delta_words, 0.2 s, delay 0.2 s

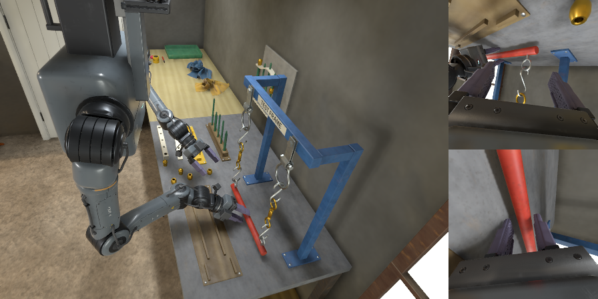R 163 908 709, 85 52 6, 51 -85 16, 37. L 14 826 901, 71 57 -41, 50 0 87, 94. Base. Camera 941, 6 63 78, 100 -9 0

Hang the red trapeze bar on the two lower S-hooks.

R left 1 up 6 tipnear 4 tipleft 12 L right 0 B500500500
